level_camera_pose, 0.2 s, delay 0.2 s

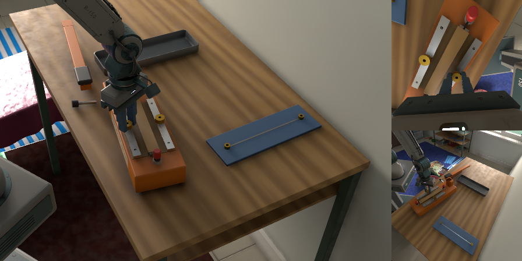R -130 822 916, 0 100 0, -58 0 -81, 21. Base. Camera 909, 3 68 74, 100 -4 0
R467706479500600500442500419021 B500500500

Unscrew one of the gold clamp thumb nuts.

R467705479500600500537500407000
